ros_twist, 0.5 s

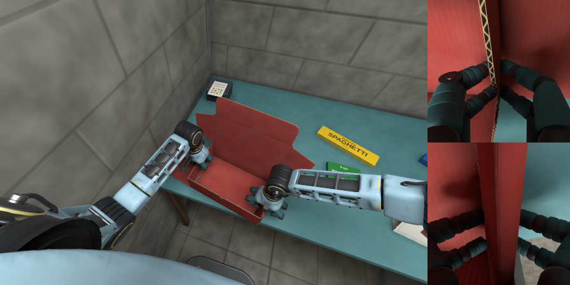R 387 -84 817, 0 0 -100, -22 -97 0, 26, tips 19 -21 109, 19 21 109, -19 21 110, -19 -21 109. L 476 187 844, 13 -8 -99, 21 98 -5, 0, tips 18 6 130, 19 -6 130, -19 -7 129, -19 6 128. Base. Head 17 54. Camera 124 22 1511, 56 18 -81, 30 -95 0

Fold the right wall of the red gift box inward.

right_twist: {linear: {x: 0.000, y: 0.000, z: 0.000}, angular: {x: 0.00, y: 0.00, z: 0.00}}
right_gripper: {position: 0.026}
right_thumb: {thumb_x: 0.000, thumb_y: 0.000, thumb_z: 0.000}
right_index: {index_x: 0.000, index_y: 0.000, index_z: 0.000}
right_middle: {middle_x: 0.000, middle_y: 0.000, middle_z: 0.000}
right_ring: {ring_x: 0.000, ring_y: 0.000, ring_z: 0.000}
left_twist: {linear: {x: -0.002, y: 0.000, z: 0.004}, angular: {x: 0.00, y: 0.00, z: 0.00}}
left_gripper: {position: 0.000}
left_thumb: {thumb_x: 0.001, thumb_y: 0.029, thumb_z: 0.019}
left_index: {index_x: 0.000, index_y: -0.042, index_z: 0.033}
left_middle: {middle_x: 0.000, middle_y: -0.040, middle_z: 0.032}
left_ring: {ring_x: 0.000, ring_y: 0.040, ring_z: 0.031}
cmd_vel: {linear: {x: 0.000, y: 0.000}, angular: {z: 0.000}}
head: {pan: 0.00, tilt: 0.00}
